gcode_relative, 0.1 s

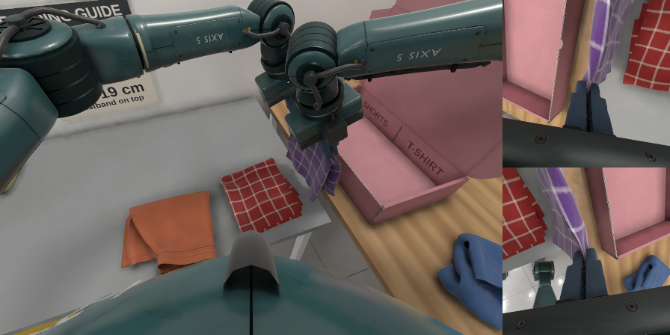R 432 -151 978, 12 -36 -92, 29 -88 38, 3. L 550 -104 977, 12 -36 -93, -31 87 -38, 3. Base. Head 0 50. Camera 107 0 1313, 64 0 -77, 0 -100 0

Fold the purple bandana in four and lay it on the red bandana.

T1 G91 G1 X0.0 Y0.0 Z0.0 A0.0 B0.0 C0.0 S3.3
T2 G91 G1 X0.0 Y0.0 Z0.0 A0.0 B0.0 C0.0 S3.4
M100 (base) 0.4 -1.5 -0.1
